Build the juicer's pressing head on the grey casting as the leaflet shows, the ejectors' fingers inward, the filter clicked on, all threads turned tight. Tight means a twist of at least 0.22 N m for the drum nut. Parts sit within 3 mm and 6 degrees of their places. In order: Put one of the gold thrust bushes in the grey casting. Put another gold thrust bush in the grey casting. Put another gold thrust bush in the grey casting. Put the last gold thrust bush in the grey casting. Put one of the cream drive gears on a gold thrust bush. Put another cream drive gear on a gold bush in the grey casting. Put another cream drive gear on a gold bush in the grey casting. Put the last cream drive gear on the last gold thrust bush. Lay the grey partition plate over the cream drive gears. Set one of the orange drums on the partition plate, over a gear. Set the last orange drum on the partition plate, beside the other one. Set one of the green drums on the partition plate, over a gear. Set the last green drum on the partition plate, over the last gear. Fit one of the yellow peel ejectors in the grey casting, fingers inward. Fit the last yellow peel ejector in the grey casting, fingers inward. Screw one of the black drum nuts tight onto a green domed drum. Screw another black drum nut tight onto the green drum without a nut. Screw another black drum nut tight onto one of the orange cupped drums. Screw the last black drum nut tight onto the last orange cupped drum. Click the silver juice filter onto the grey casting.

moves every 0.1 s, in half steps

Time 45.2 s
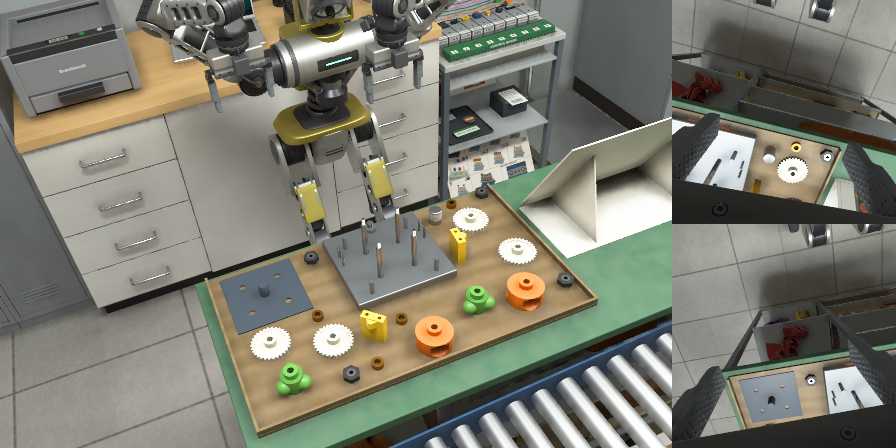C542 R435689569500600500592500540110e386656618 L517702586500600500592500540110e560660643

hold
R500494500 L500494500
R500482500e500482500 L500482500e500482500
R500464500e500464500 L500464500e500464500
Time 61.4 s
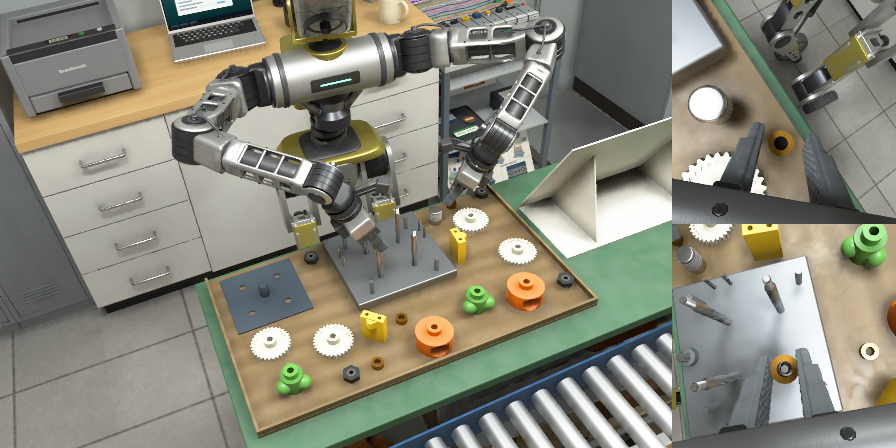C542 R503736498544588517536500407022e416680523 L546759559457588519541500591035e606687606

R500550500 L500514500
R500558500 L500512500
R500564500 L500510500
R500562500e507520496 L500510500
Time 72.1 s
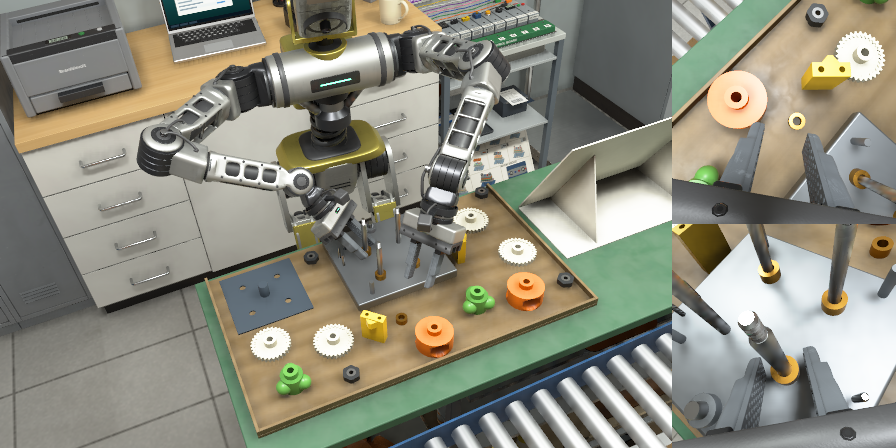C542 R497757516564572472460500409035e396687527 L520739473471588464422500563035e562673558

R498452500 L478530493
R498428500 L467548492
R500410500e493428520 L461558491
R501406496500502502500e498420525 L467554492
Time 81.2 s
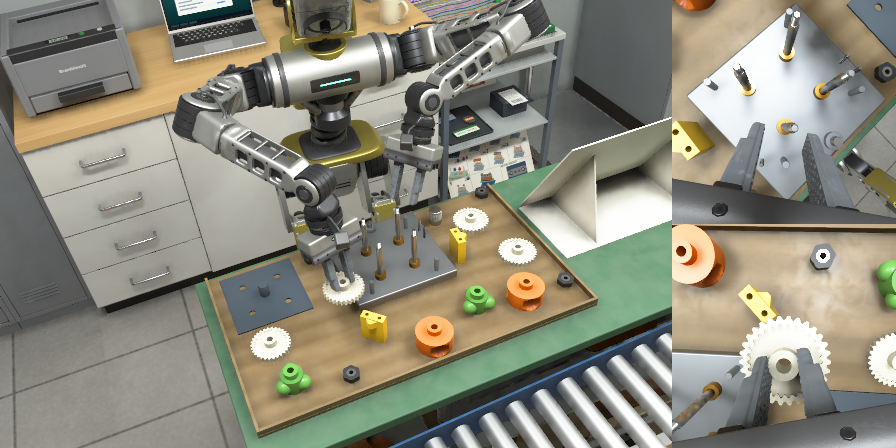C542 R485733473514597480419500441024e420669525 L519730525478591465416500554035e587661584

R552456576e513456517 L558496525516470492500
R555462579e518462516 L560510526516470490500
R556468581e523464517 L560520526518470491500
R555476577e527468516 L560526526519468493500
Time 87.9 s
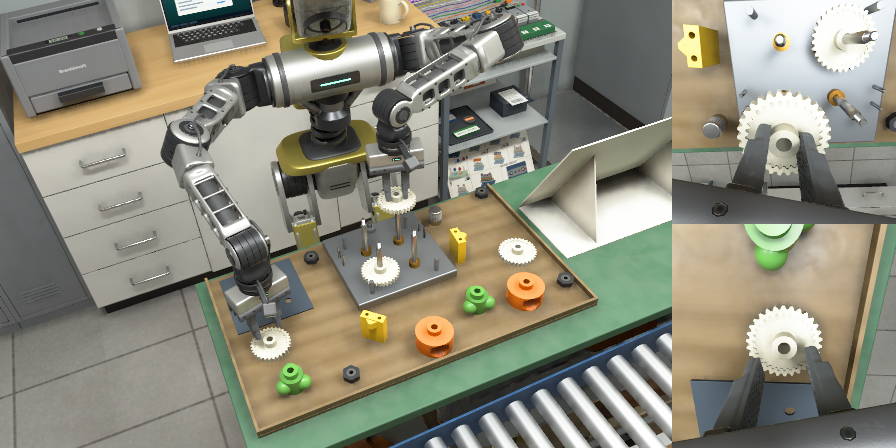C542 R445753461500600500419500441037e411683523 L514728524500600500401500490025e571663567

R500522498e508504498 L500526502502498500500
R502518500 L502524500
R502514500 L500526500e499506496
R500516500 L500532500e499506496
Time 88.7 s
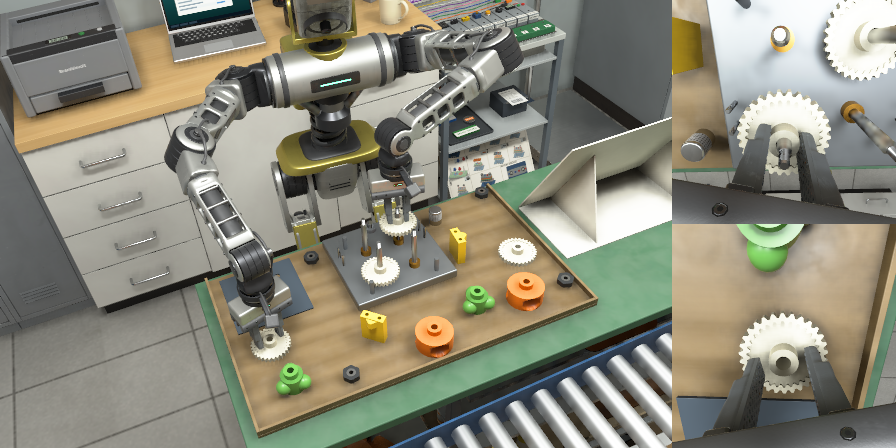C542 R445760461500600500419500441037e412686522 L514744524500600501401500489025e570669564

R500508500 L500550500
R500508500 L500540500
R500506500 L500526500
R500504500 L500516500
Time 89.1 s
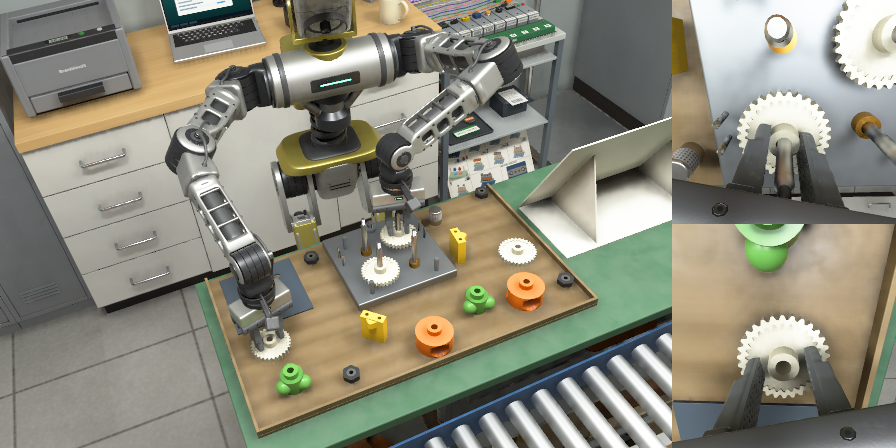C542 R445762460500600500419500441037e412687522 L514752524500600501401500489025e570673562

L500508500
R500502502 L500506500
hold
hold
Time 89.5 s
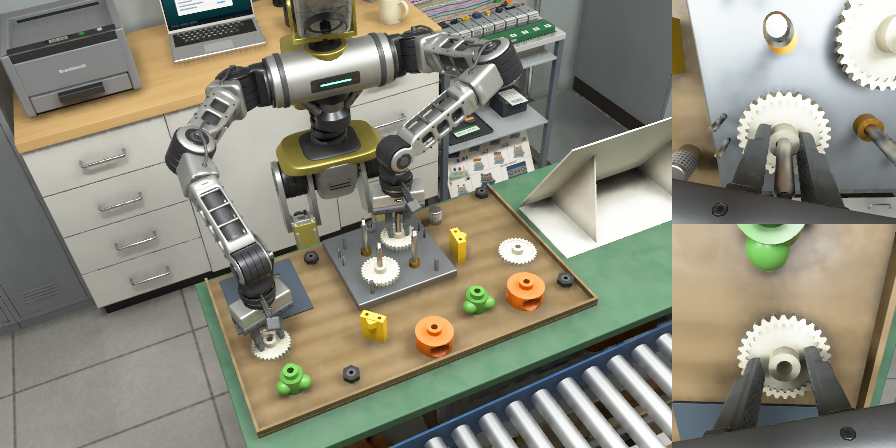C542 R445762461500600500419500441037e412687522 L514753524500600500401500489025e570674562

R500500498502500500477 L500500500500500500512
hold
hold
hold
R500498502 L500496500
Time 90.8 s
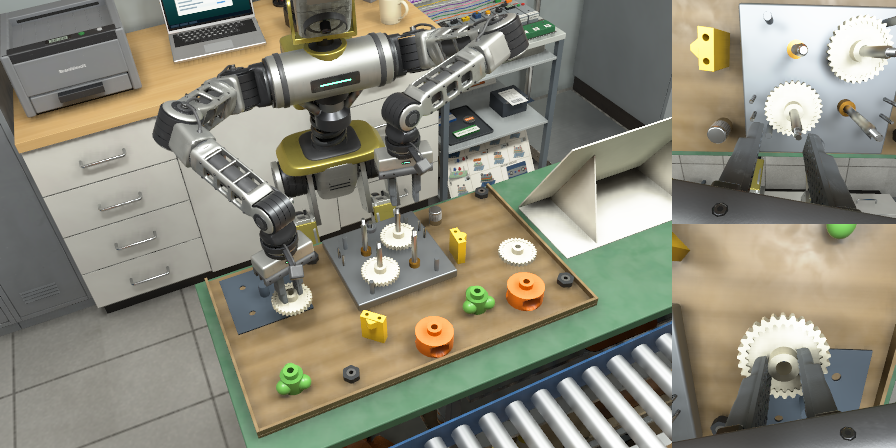C542 R459743476500600500419500441025e409672526 L520729523500600498402500481037e574663569

R563458571 L587496486491470496500
R563460571 L594512487491468496500
R563462571500500500500e524458513 L593524485491468496500
R566464572 L593530485491468496500
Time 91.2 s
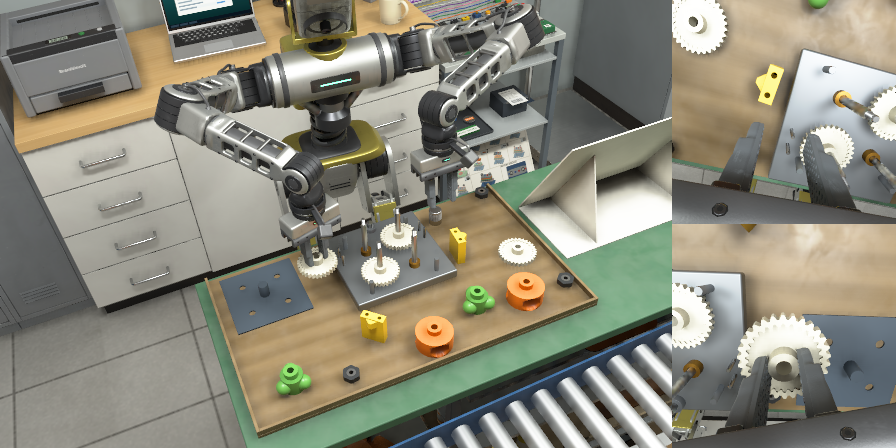C542 R472734491500600500419500441025e412664529 L539730520504600491409500459037e584664578

R566466572 L593536485490468494500
R564470573 L593540485490468494500
R566472572 L589542486492468494500
R563476571 L588544488492470494500e518516516
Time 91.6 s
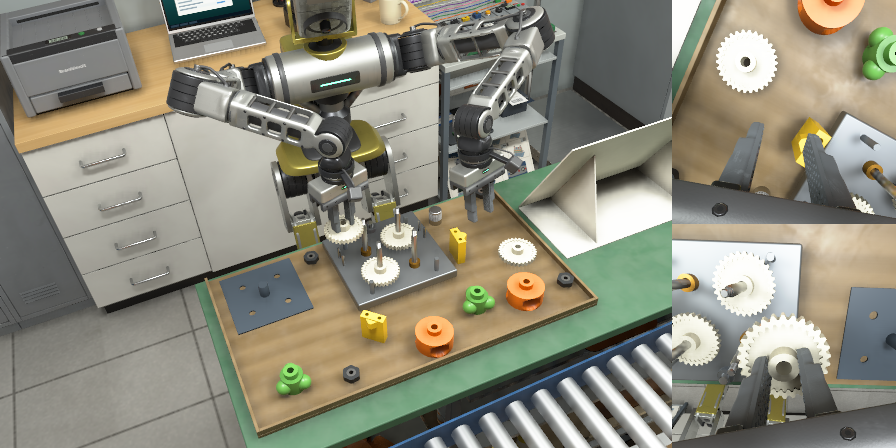C542 R487727507500600500419500441025e420657531 L559739516510599487422500438037e591669583

R549488556 L585548487492470492500
R535498539 L580548488494472491500
R517502518 L560544491497480495500e513530503
R505500505 L538534495497488497500e513534503
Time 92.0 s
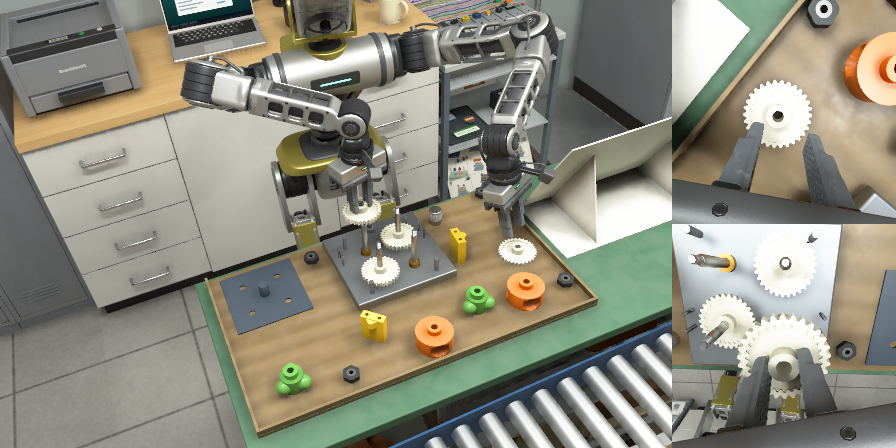C542 R495726516500600500419500441025e426655532 L576749514518597485435500424037e594674585

L518518498498494499500
hold
hold
hold
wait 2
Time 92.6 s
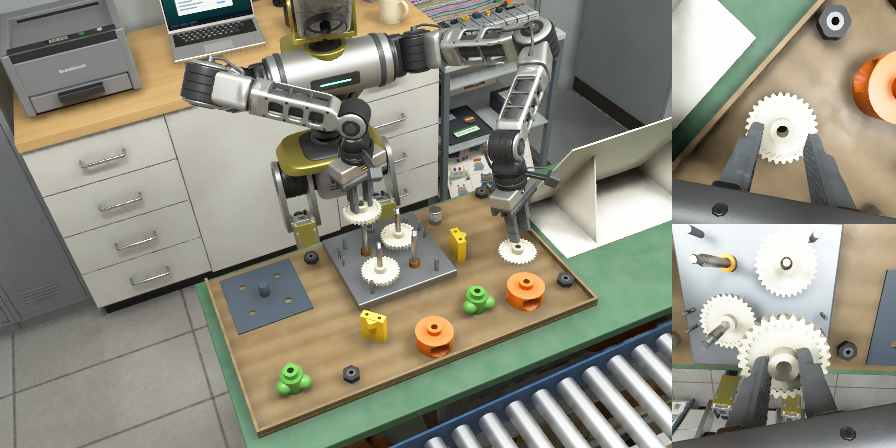C542 R495726516500600500419500441025e426655532 L578751514519597485437500422037e595677585

R500510500 L498510499
R502520500 L498518499
R502524500 L498522500
R500524500 L500520500
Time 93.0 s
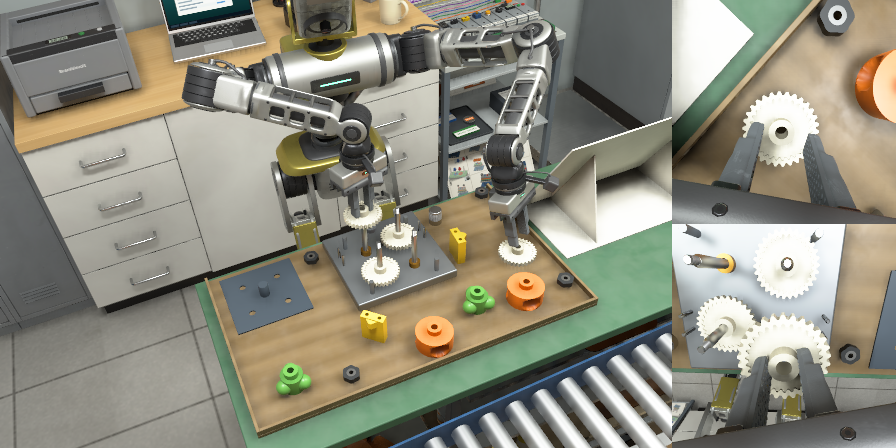C542 R495729516500600500419500441025e427656531 L578754514519597485437500422037e595678584

R499528502 L500518500
R500534500 L500516500
R500540500 L500516500
R500548500e513512493 L500514500
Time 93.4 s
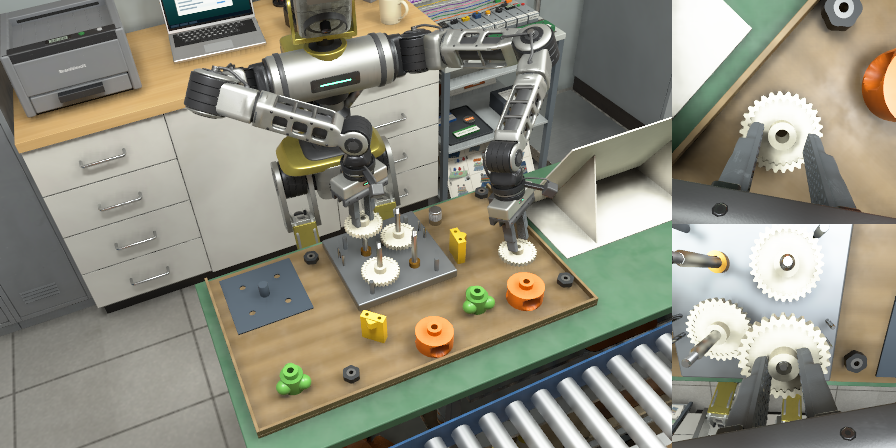C542 R495737516500600500419500441025e427659529 L578758514519597485437500422037e595680584

R500554500e514516490 L500512500
R500556500 L502510500
R500550500 L502510500
R500540502500500500500 L500508500
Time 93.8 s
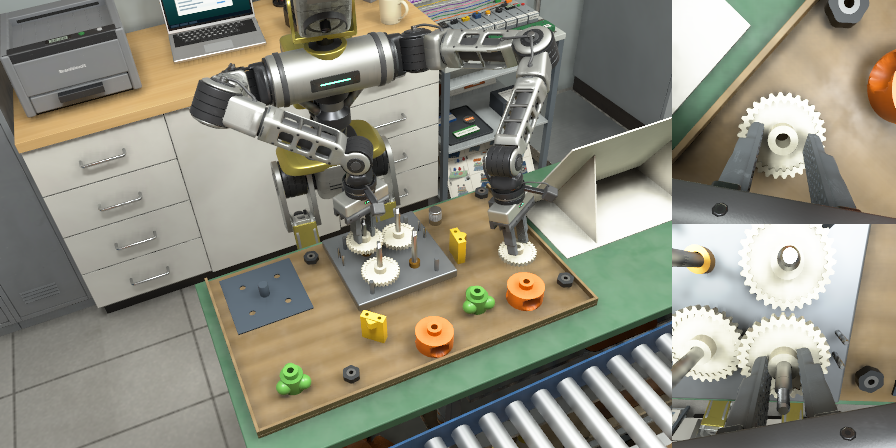C542 R495748516500600500419500441025e430664527 L578761514519597485437500422037e595680583

R500528500
R500516500 L500504500
R500508500
R500504500 L500502500
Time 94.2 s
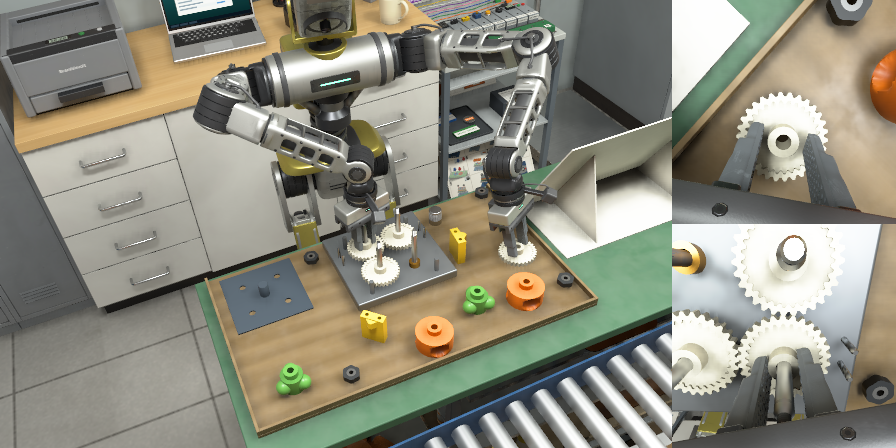C542 R495753516500600500419500441025e431666526 L578761514519597485437500422037e595681583

R500502500
R500500500500500500512 L498500500500500498477
hold
L500500500
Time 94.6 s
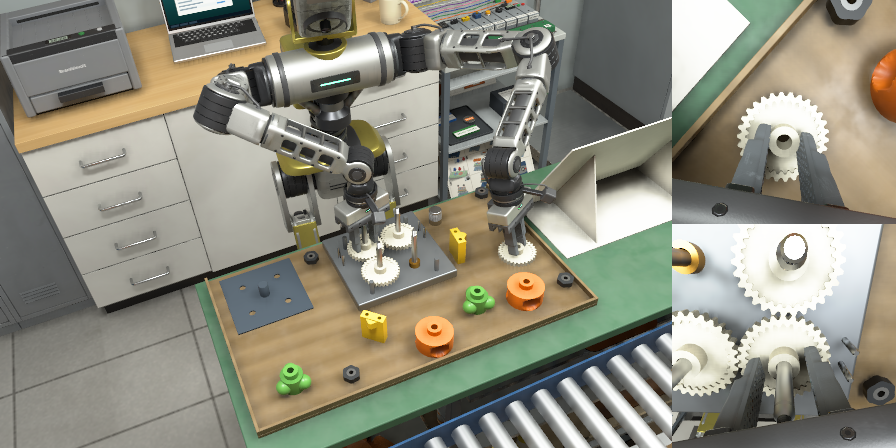C542 R495753516500600500419500441037e431666526 L578762514520597485437500422025e595681583

hold
R500496500 L500496500
R500474500 L500476500
R500446500 L496452499
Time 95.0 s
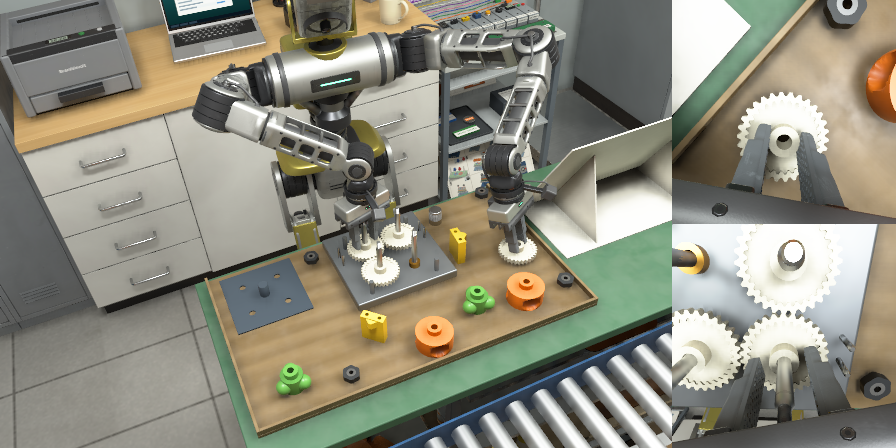C542 R495749516500600500419500441037e431665527 L578758513520597485437500422025e595680583

R498420500 L479430497
R496408499 L460422496
R484416494 L442424492
R468436489 L429434489
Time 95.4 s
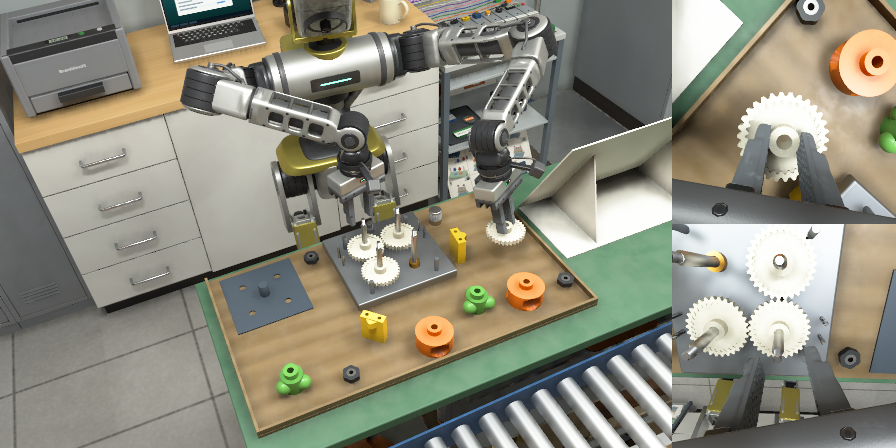C542 R493731516500600500419500441037e426658530 L568742512520597484437500422025e593673583

R443464479e448484513 L420442487
R420488471500500500494 L416450486
R409510465 L412456485500500502500e452468465
R406524464 L412460485
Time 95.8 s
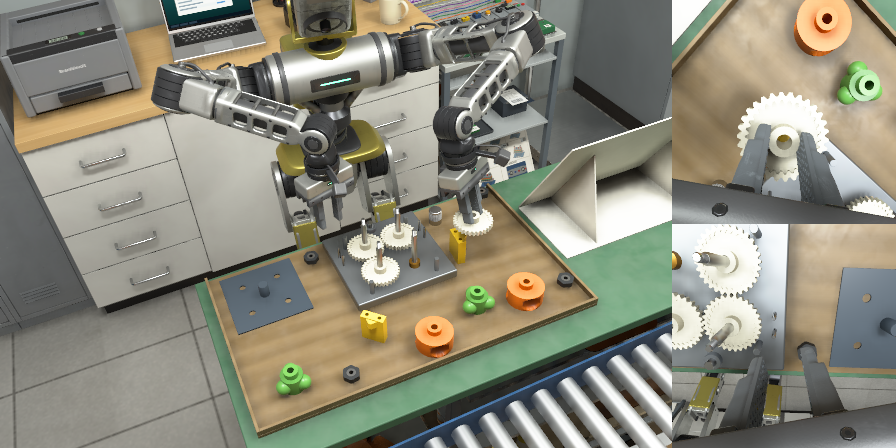C542 R475730509501600500419500441031e411657533 L550731509519597485437500422025e584667575

R407534466 L410464486
R409542467 L408470486
R411546467 L408476486
R413548466e436548510 L412482485
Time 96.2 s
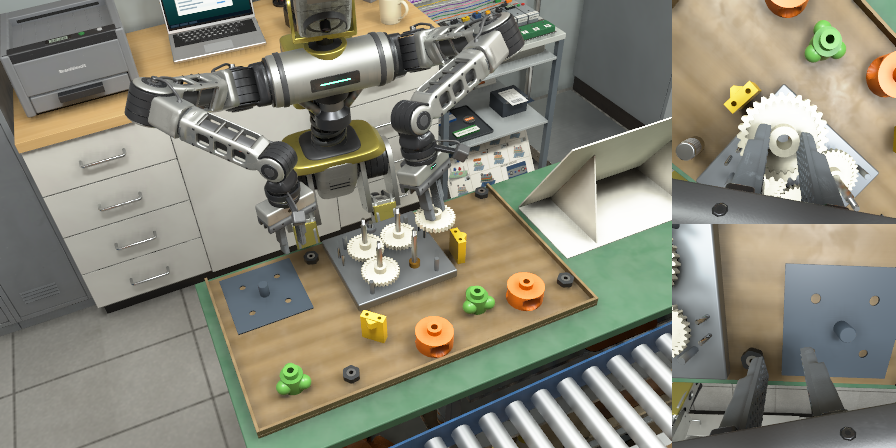C542 R456739502501600500419500441031e396664535 L530725506519597485437500422025e571663567

R416552468e438560509 L431494489
R420554471e443560512 L452504491
R438548476 L477506498
R459540486 L494502500
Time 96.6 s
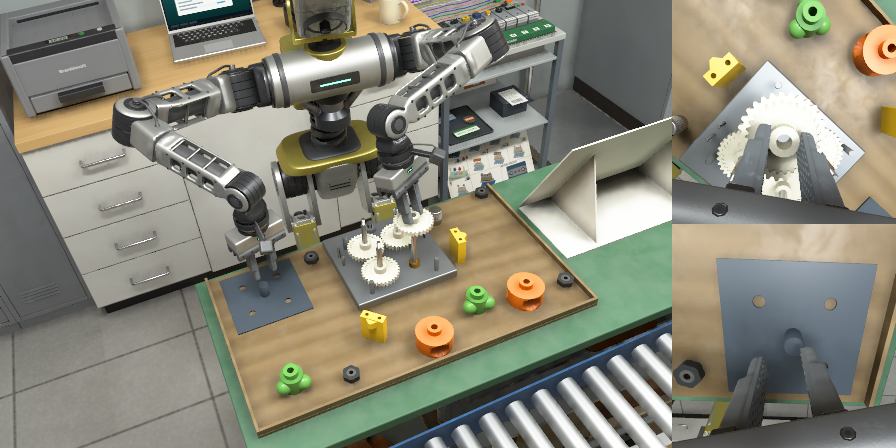C542 R440750496500600500419501441031e384675537 L521726505519597485437500422025e562663563

R482522492
R495506497
R500500500
hold
R500502500 L500502500
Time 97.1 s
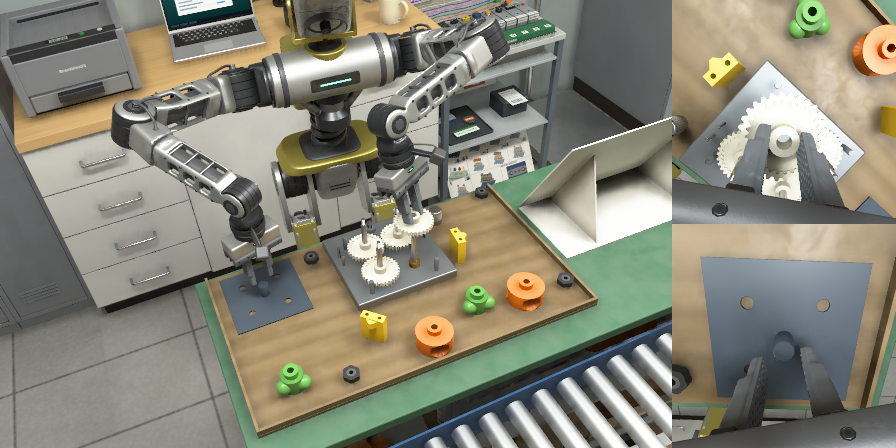C542 R439752496500600500419500441031e383677537 L521726505519597485437500422025e562663563

R500508500 L500510500
R500518500 L500520502
R502520500 L500524502
R502518500 L502524500
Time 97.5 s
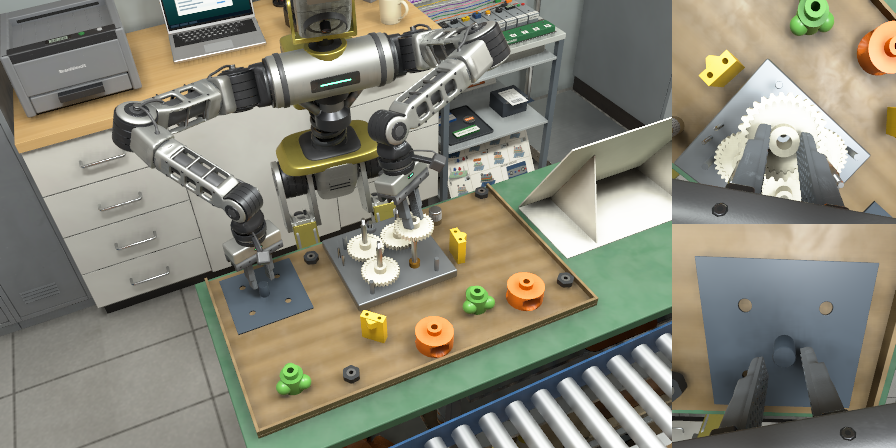C542 R439755495500600500419500441031e384678537 L521730505519597485437500422025e563664562

R500516500e499518496 L500526500
R500516500e497522497 L500532500
R498516500 L500542500
R500514500 L500548500
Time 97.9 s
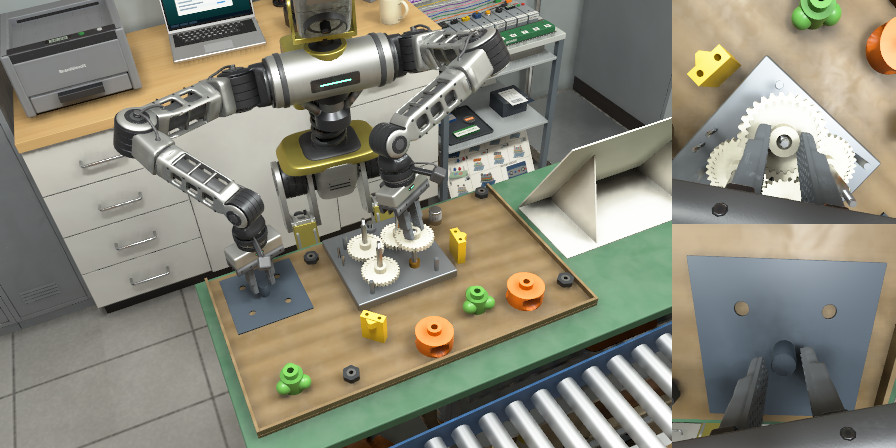C542 R439759496500600500419500441031e383681536 L521738505519597485437500422025e563667561

R500512500 L500554500e495518489
R500510500 L500556500
R500508500 L500552500
R500508500 L500540500
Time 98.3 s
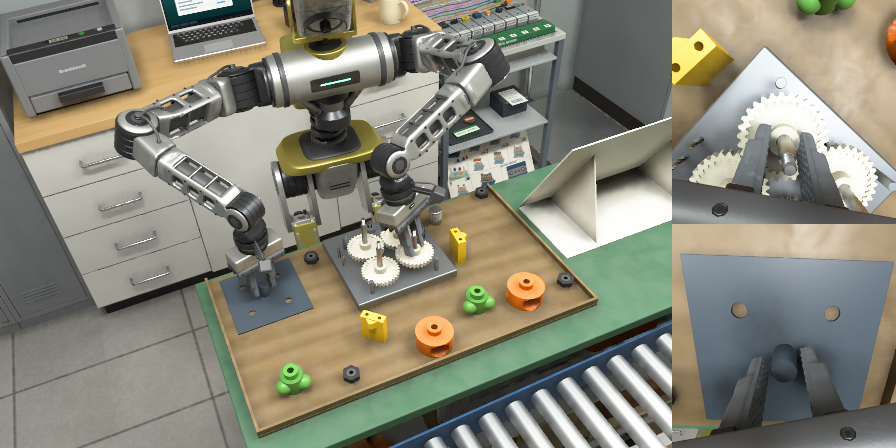C542 R439761495500600500419500441031e384682535 L521749505519597485437500422025e562672558

R500506500 L500526500
R500504500 L500516500
R500502500 L500510500
R500502500
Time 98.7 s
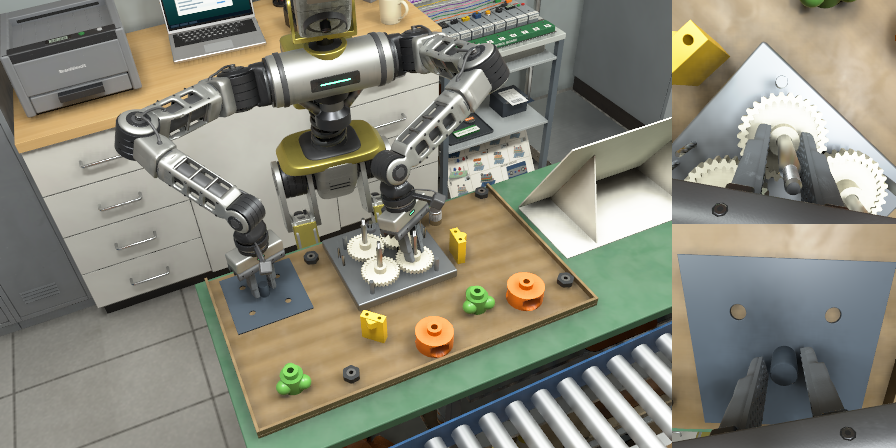C542 R439761495500600500419500441031e384682535 L521753505519597485437500422025e562674557

L500502500
R500500500500500500478 L500502500500498500512
hold
L500500500500500500500
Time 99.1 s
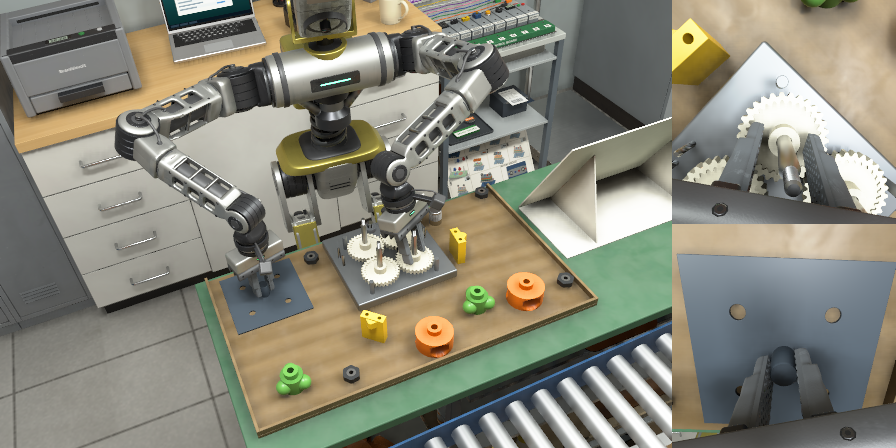C542 R439762495500600500419500441021e384682535 L521753505519597485438500422037e562674557

hold
R500496500 L500494500
R502474501 L500472500
R507448502 L500446500
R524426504 L506424499500502500500
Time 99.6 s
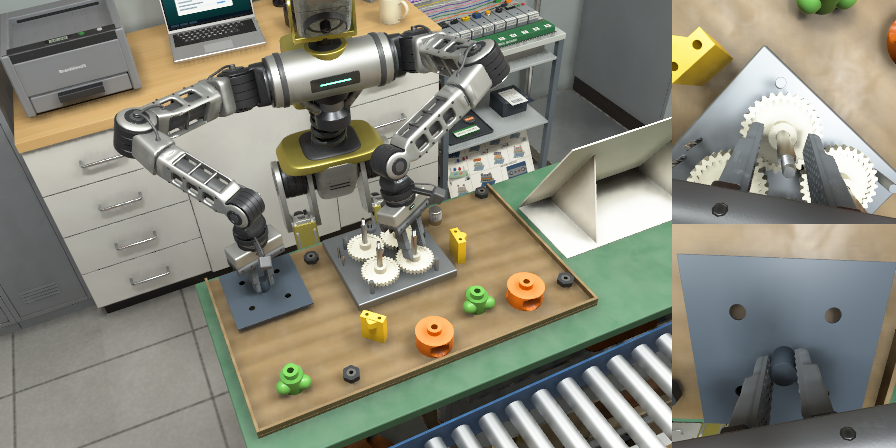C542 R440756496500600500419500441021e383681536 L521747505519597485438500422037e562671558

R544416510 L515414494500504500500
R563420513 L539426484500508500500
R574430516 L562448474500514500500
R583440516e559460481 L582474465500520500500
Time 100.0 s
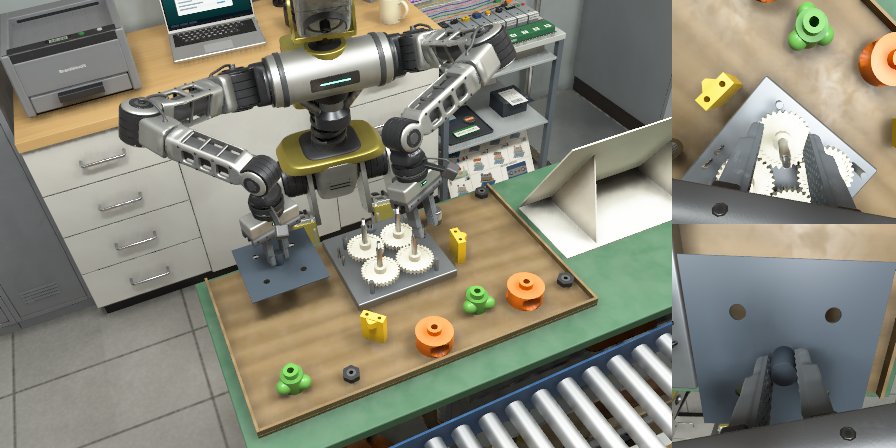C542 R452739498500600500419500441021e390673534 L529731502518597484433500426037e567666563

R587446517 L593494460500524500500
R590452521 L597510459500524500500
R592458520 L596518457500522500500
R594462520 L594526458500522498500
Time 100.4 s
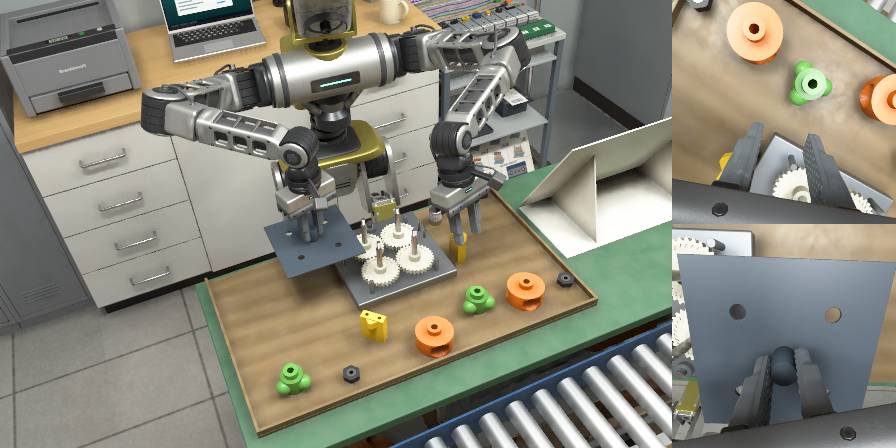C542 R471729503500600500419500441021e405666530 L549732493514597481421500439037e576671566

R594466522 L593532460500524498500
R597472523 L592538462500524500500
R598478521e590482498 L586540464500520500500
R598488521 L567540471498516499500
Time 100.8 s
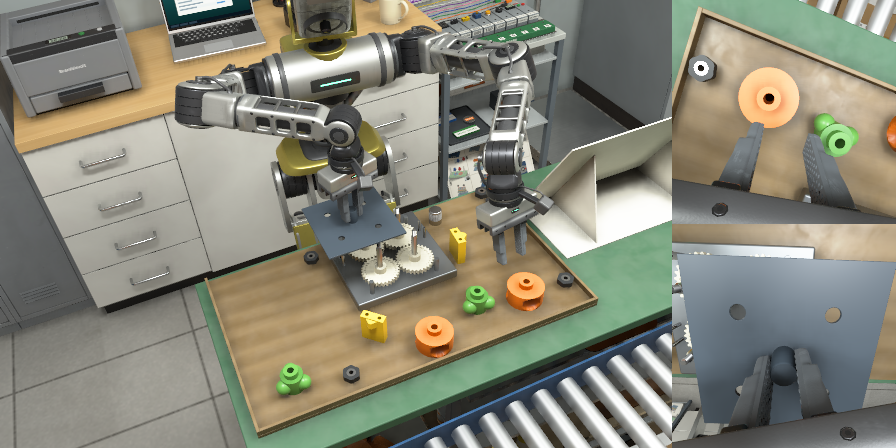C542 R492723507500600500419500441021e424662528 L569740484511597479412500453037e579680566

R592498520 L543534481498512499500
R566512514 L520520491
R537520509
R513516503
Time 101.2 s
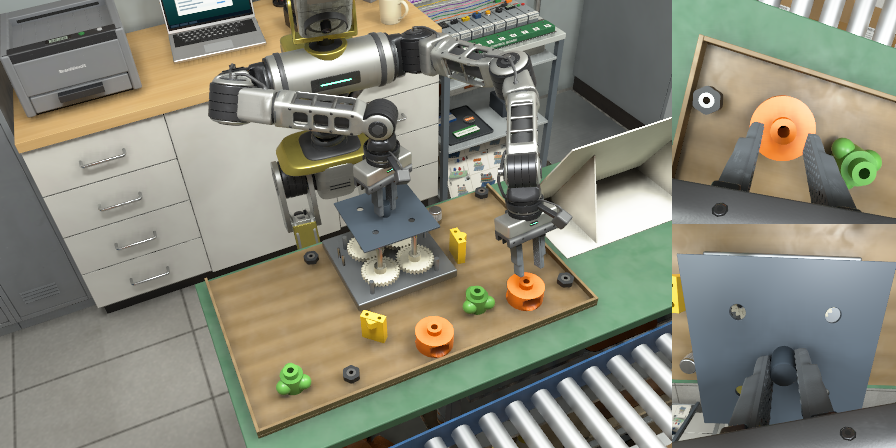C542 R507725511500600500419500441021e437664528 L575745482510597478409500457037e579684565

hold
R500500500
hold
R500500500 L500502500
R500510500 L500510500
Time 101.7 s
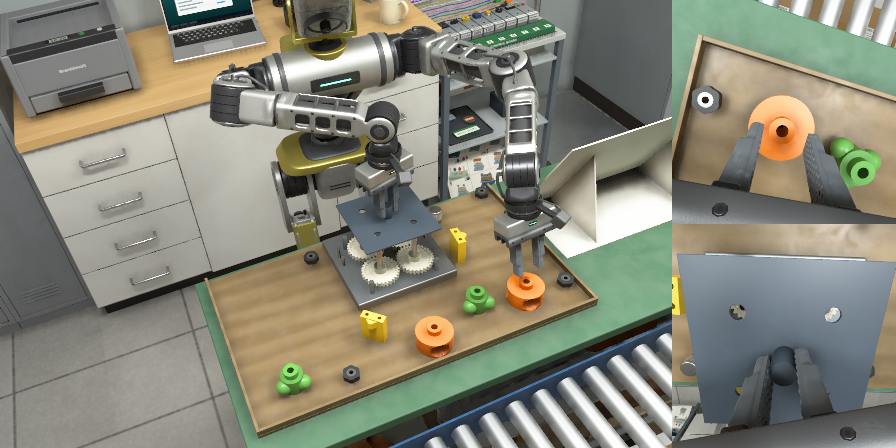C542 R508726511500600500419500441021e438664528 L575745482511597478409500457037e579684565

R502520500 L500520500
R500524500 L500524500
R500524500 L500522500
R500528500 L500518500
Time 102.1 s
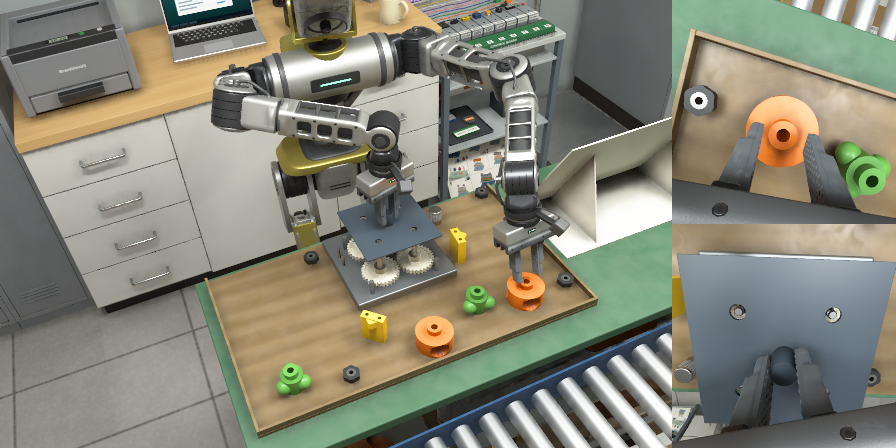C542 R508731510500600500419500441021e438666527 L575750482511597478409500457037e579686565

R500534500 L500516500
R500542500 L500516500
R500548500 L500514500
R500546500 L500512500
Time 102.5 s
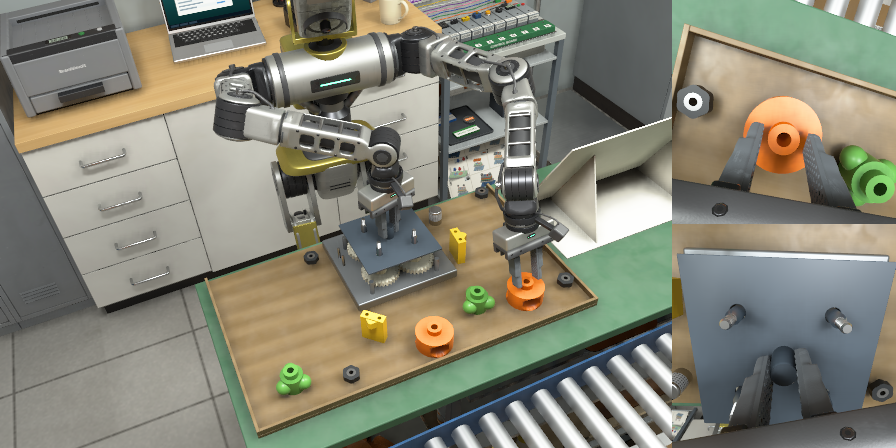C542 R508741510500600500419500441021e439670526 L575753482511597478410500457037e579687564

R500540500 L500510500
R500528502 L500508500
R498516500 L500506500
R500508500
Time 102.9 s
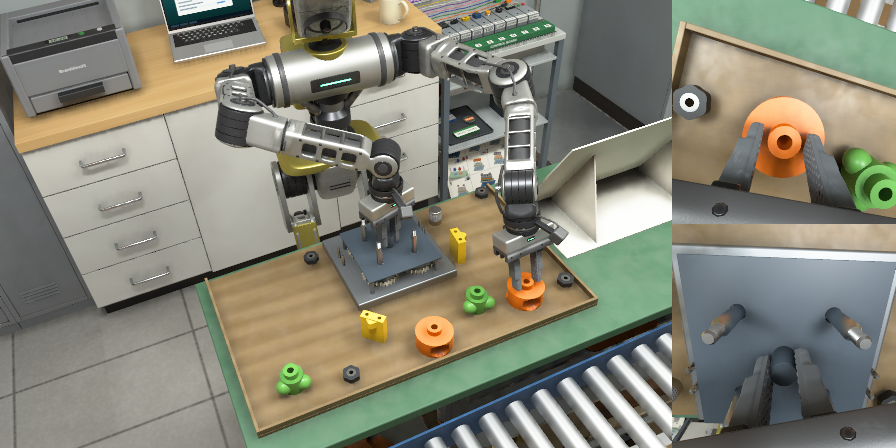C542 R508746511500600500419500441021e439673525 L575755482511597478410500457037e579688564

R500504500 L500502500
R500502500
hold
hold
R500500500500500500510 L498500500502500500479
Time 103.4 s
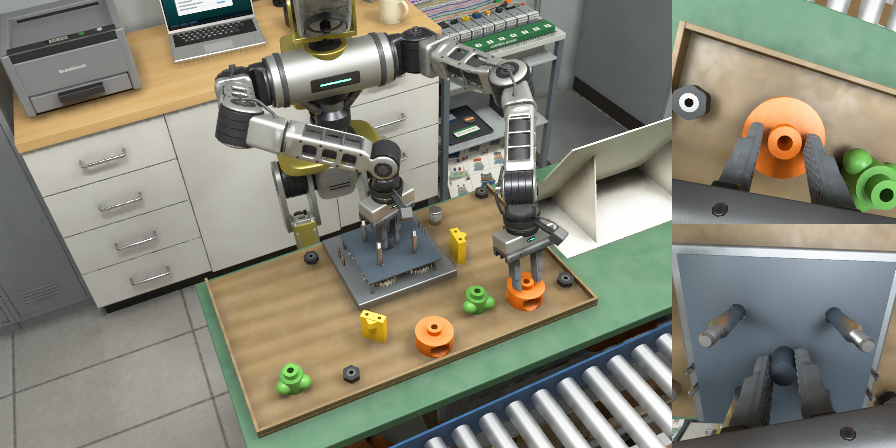C542 R508747511500600500419500441021e439674524 L575755482511597478410500457037e579689564

hold
L500500500
hold
hold
hold
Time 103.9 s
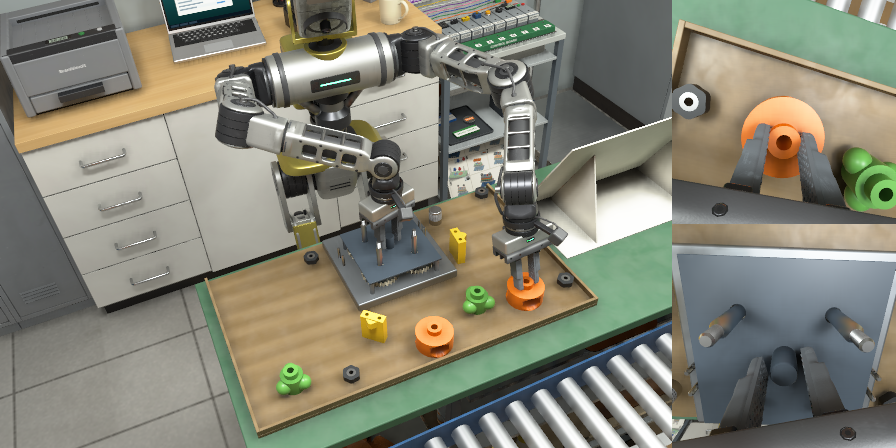C542 R508747511500600500419500441031e439674524 L575755482511597479410501457026e578689564

R500472500
R500444498 L500496500
R503430489498496499500 L500474500
R510434473492490494500 L494446501498504500500
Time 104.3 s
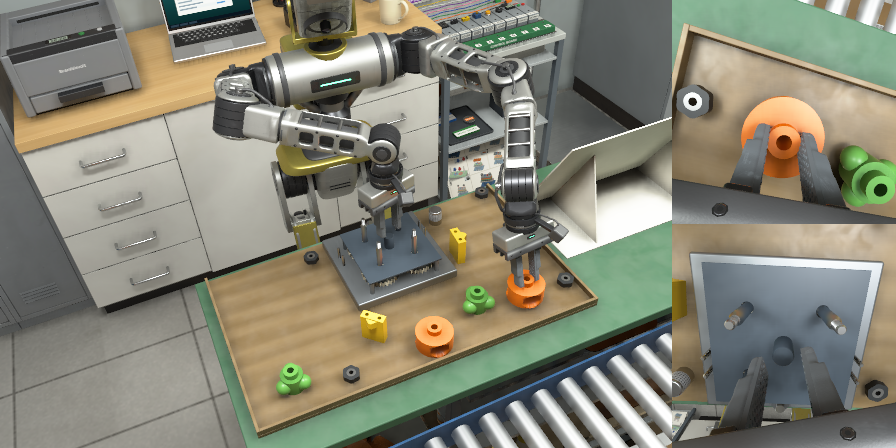C542 R508735509501600498421500439031e438670526 L575751481511597478409501458026e578688564

R521450443482482486500e493482506 L474420511500512502500e506452515
R530472414473472476508e489498499 L452406521500522500500
R537494392469464469500 L429410530500532500500
R542512380468462463500 L413422539500538500500
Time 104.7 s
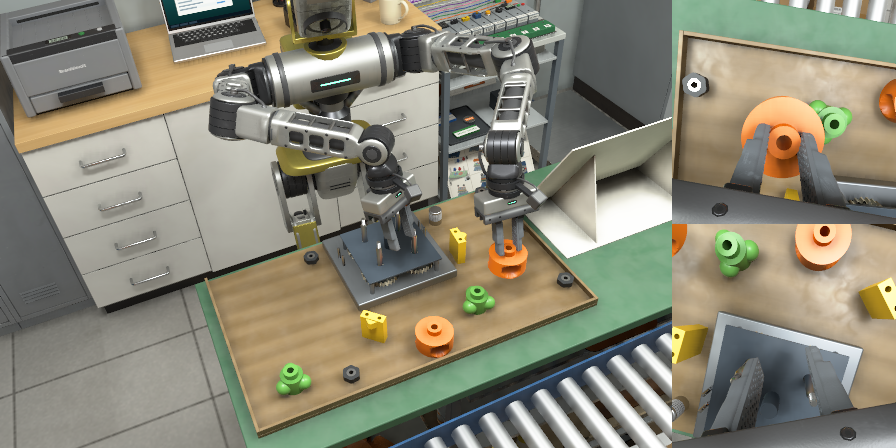C542 R515731489522596482436501423039e436670525 L563733487506597476403500476026e580677568

R545526377471460460500 L401436542502544500500
R544534382473460457500 L395446543502548500500
R539540387477464458500 L392454546500550502500
R534542399480468462500 L390460546500550502500
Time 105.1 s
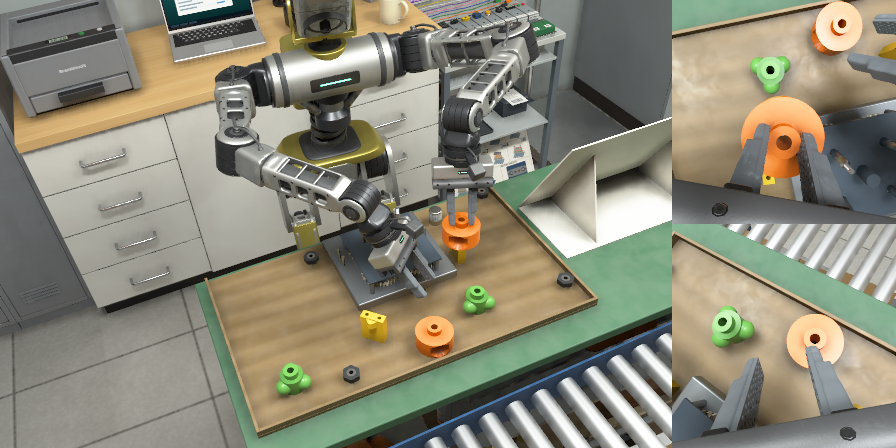C542 R524738464555580477460501408039e436687521 L540721496498597476401500511026e580670571

R527542427484476471500 L394472545500548500500
R515536455491486482500 L403482541500542500500
R509520479496494491500 L428494533500532502500e483490492
R504508493 L455504520500520502500
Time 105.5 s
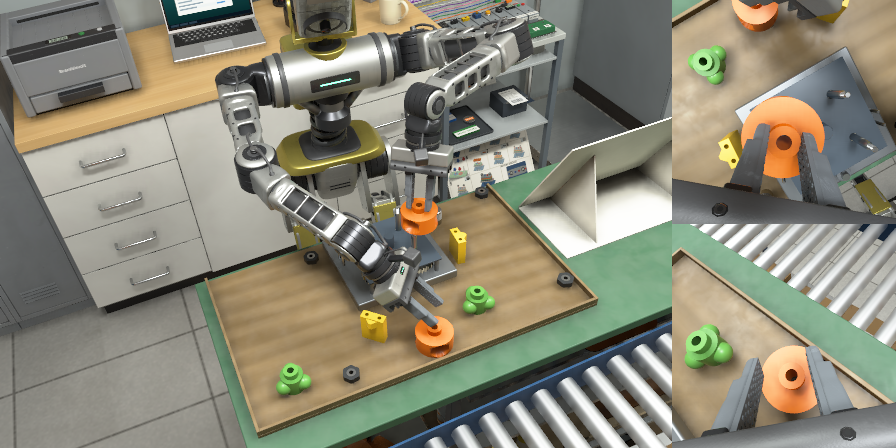C542 R527744456566572479469500405039e444700522 L522718504491597477407500538026e577667569

L480506509500510500500
L492502502
hold
hold
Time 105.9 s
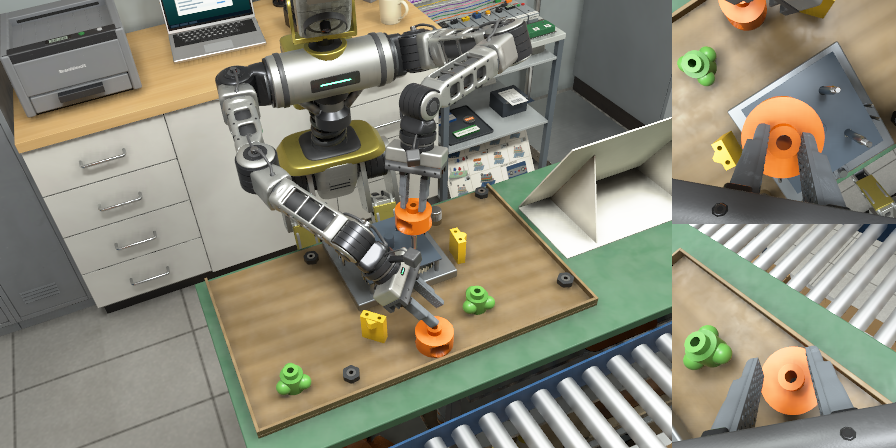C542 R527744456566572478469500405039e444700523 L521719505491597478409501540026e576667569

R500510500 L500510500
R498520500 L500520500
R500524500 L502524500
R500522500 L502522500
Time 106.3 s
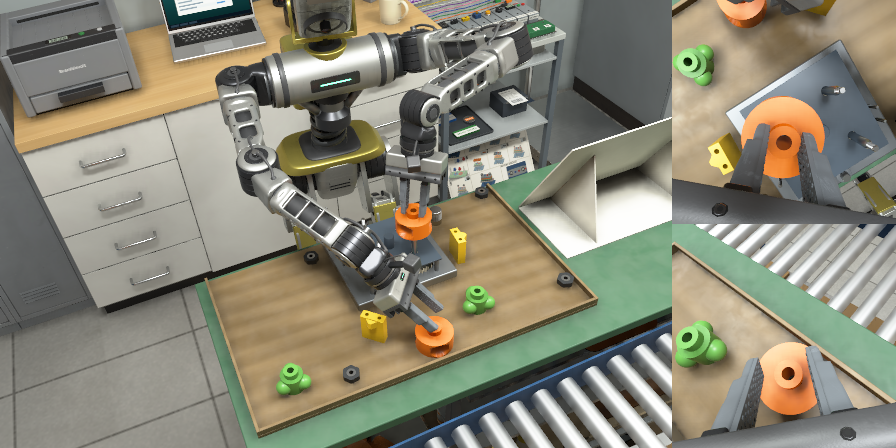C542 R527748456566572478469500405039e444702523 L521723505491597478408500540026e577668568

R500520502 L500526500
R500518500 L500532500
R500514498 L500542500
R500512500 L500548500
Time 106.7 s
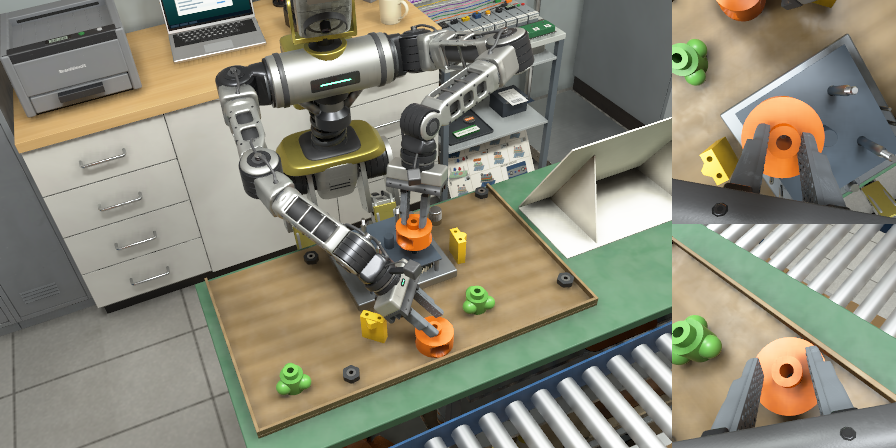C542 R527751456566572478469500405039e445704523 L521731505491597478408500540026e577671567

R500512500 L500544500
R500512500 L500536500
R500508500 L500526500
R500504500 L500516502
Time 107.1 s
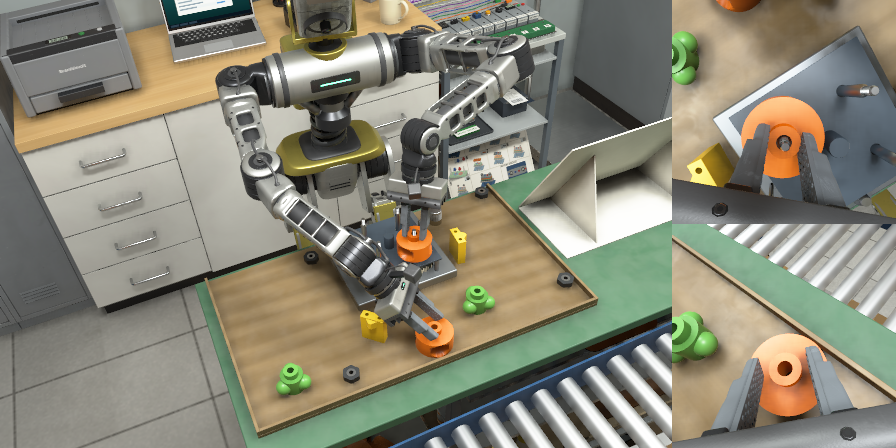C542 R527753456566572478469500405039e446705524 L521739505491597478408500540026e578675566

R500502500 L500508502
R500502502 L500504500
hold
hold
L500500500
